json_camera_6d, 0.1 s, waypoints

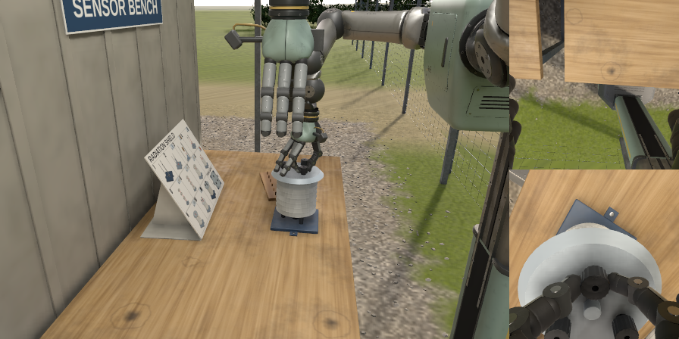R 149 -8 1224, -4 93 35, -88 13 -45, 18, tips 0 -18 144, 23 89 140, 0 18 146, -23 82 144. L 51 -91 658, 0 93 38, 16 -37 91, 126, tips 0 76 145, 23 -74 147, 0 -74 147, -23 -74 147. Base. Camera 660, 0 -93 -38
{"right": {"position": [0.149, -0.008, 1.224], "rotation": [0.468, 0.333, -0.819, -0.883, 0.129, -0.452], "gripper": 0.018, "thumb": [0.000, -0.018, 0.144], "index": [0.023, 0.089, 0.140], "middle": [0.000, 0.018, 0.146], "ring": [-0.023, 0.082, 0.144]}, "left": {"position": [0.051, -0.091, 0.658], "rotation": [-0.987, -0.059, 0.150, 0.161, -0.375, 0.913], "gripper": 0.126, "thumb": [0.000, 0.076, 0.145], "index": [0.023, -0.074, 0.147], "middle": [0.000, -0.074, 0.147], "ring": [-0.023, -0.074, 0.147]}, "base": [0.000, 0.000, 0.000]}

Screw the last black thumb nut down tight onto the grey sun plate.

{"right": {"position": [0.149, -0.007, 1.223], "rotation": [0.326, 0.356, -0.876, -0.944, 0.076, -0.320], "gripper": 0.006, "thumb": [0.000, -0.019, 0.144], "index": [0.023, 0.089, 0.140], "middle": [0.000, 0.018, 0.147], "ring": [-0.023, 0.083, 0.143]}, "left": {"position": [0.051, -0.090, 0.658], "rotation": [-0.987, -0.058, 0.149, 0.160, -0.371, 0.915], "gripper": 0.126, "thumb": [0.000, 0.076, 0.145], "index": [0.023, -0.074, 0.147], "middle": [0.000, -0.074, 0.147], "ring": [-0.023, -0.074, 0.147]}, "base": [0.000, 0.001, 0.000]}
